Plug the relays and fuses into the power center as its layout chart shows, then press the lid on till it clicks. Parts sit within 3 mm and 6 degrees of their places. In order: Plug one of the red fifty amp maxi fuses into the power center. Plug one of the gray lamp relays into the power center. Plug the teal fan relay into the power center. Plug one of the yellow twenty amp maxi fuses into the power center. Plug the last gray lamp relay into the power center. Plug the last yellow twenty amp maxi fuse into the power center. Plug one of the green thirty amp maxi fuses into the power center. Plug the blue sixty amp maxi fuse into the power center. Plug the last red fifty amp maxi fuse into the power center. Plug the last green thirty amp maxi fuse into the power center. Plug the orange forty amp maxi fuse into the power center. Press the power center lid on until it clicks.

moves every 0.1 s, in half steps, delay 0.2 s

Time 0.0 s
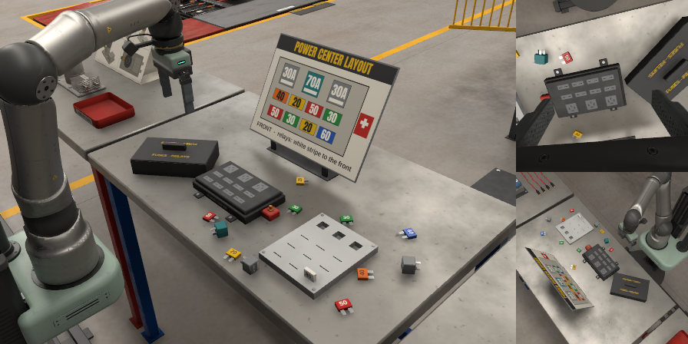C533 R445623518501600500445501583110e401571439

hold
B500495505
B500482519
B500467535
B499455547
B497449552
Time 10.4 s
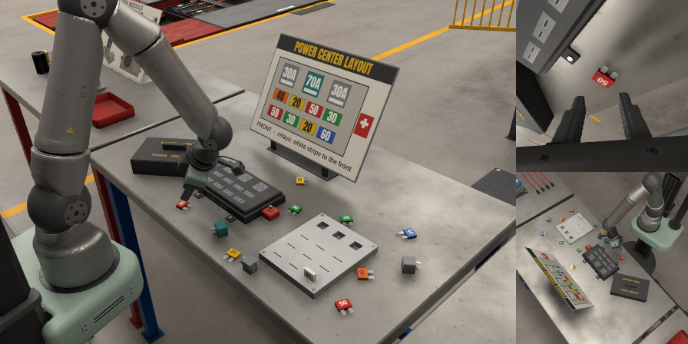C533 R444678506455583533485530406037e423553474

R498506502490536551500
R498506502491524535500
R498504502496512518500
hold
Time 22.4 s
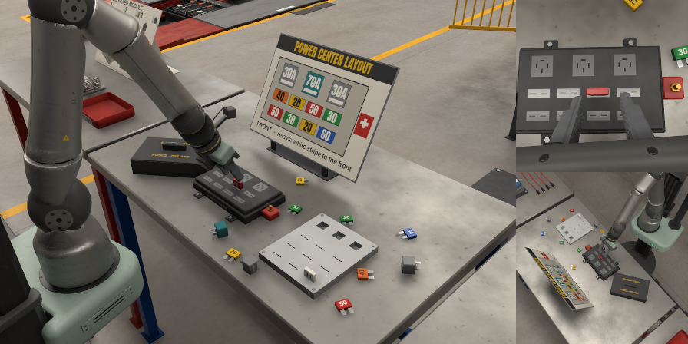C533 R475672513535588532571498429040e417547455

R501494484495482503500
R504494478493480503500
R506494471493474503500e527510436
R506494458491468502500
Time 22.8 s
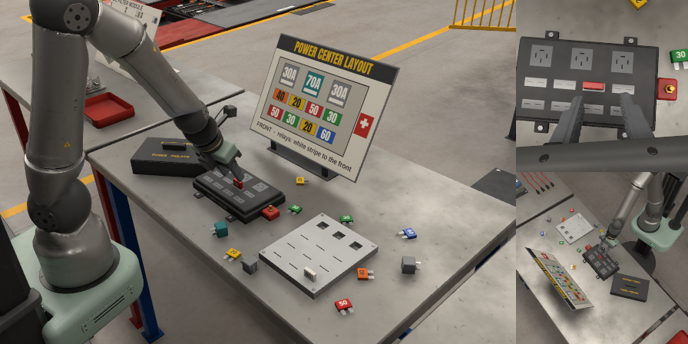C533 R475671510530590532578496437040e422548446

R513494437491460504500e536528391
R516496418491452504500e542546362
R520500400491446504500e538568340
R522506390493442505500e530588339
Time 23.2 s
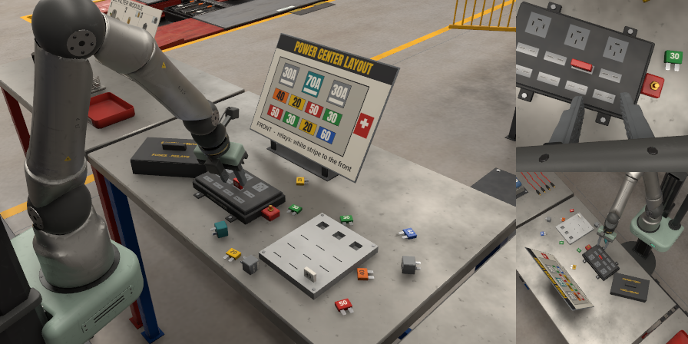C533 R476669500520592532591495458040e428552427

R523510382495440505500
R524516380497440505500
R523522386499436506500
R521526394501432506500
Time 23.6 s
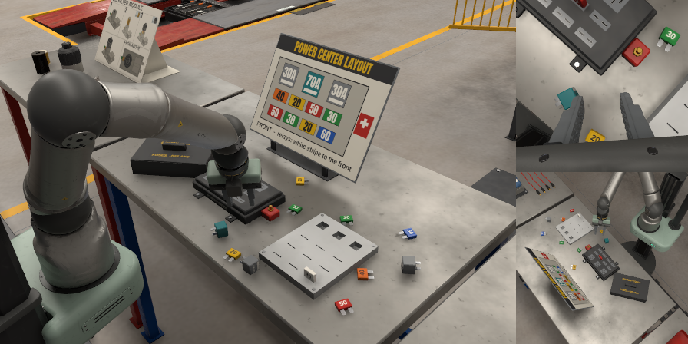C533 R481670476503594533600497501040e434570392

R518530412507428507500
R512534431509428508500
R506534460507446507500
R501528486505468505500
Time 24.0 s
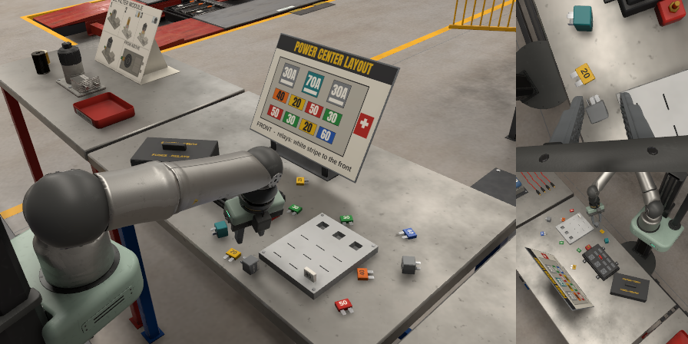C533 R486675451479592532582500557040e438598370

R498518498502484502500
hold
hold
hold
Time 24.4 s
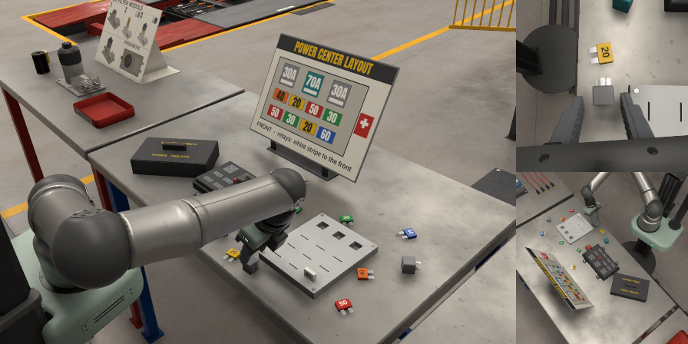C533 R486680448469590529568500573040e442603369

R499522504498506500500e505512497
R499544506498510500500
R497546505
R495536505
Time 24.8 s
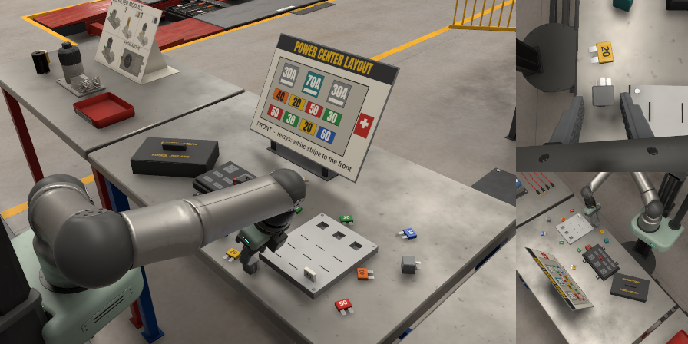C533 R486682448470591529569500572040e442604369

R497524505
R497516504
hold
hold
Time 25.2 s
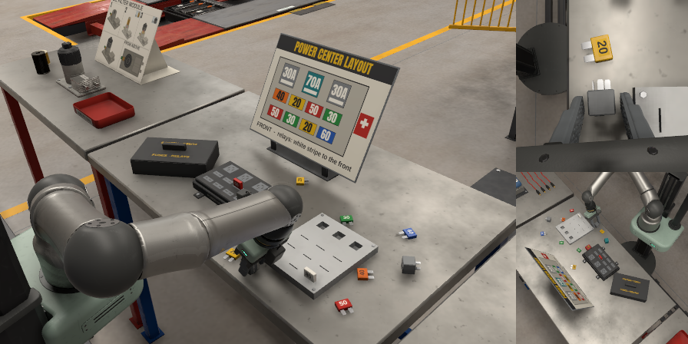C533 R485691450470591529571500570040e445608369

R500502500500500500460
hold
hold
hold
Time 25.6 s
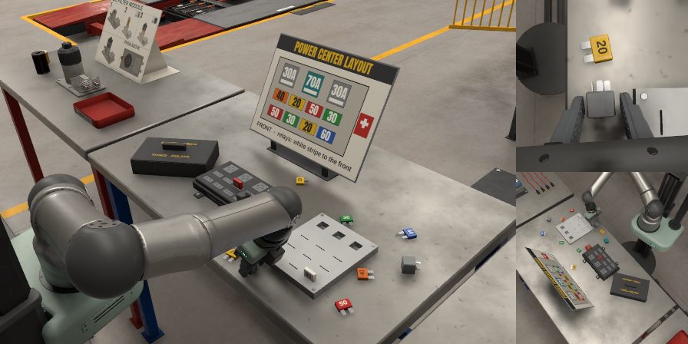C533 R485691450471591530571500570027e445608369

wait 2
R498490500
R498474500500502502500
R498452510499514506500
R498440520495528513500
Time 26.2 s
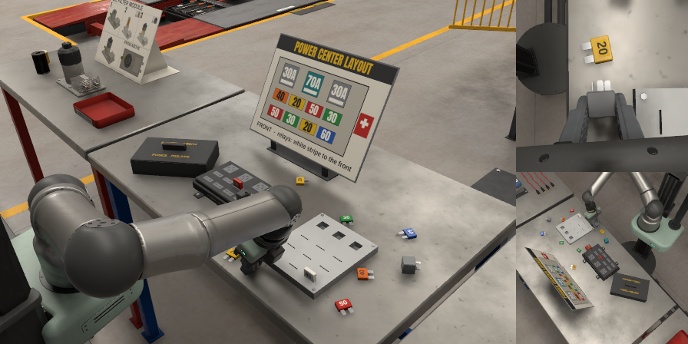C533 R485688450470591530572501570027e444606369

R495446534491546525500e504462521
R493456546489562535500
R491464555488568538500
R487468565486568542500
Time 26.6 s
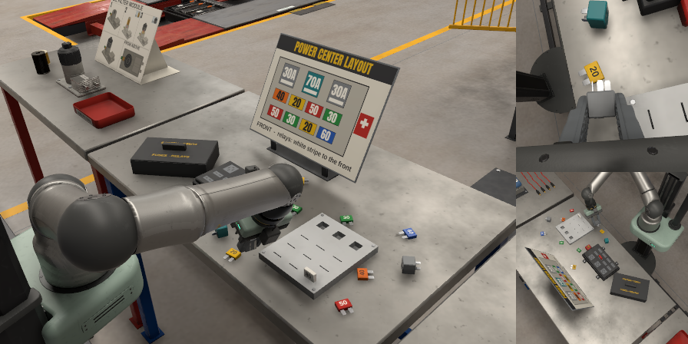C533 R484677457466587535589518541027e444597374

R487472575483566544500
R485474585483564544500
R484476593481564545500e532470555
R482480598480562547500
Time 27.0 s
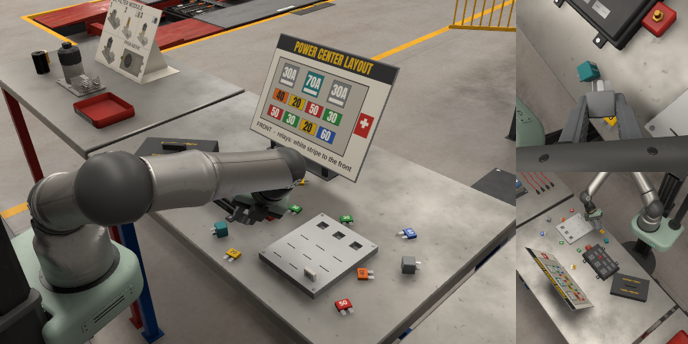C533 R481671471459581543588547496027e448590382

R484484603480560549500
R483486605478558551500
R481490606475556552500
R481494606475554554500
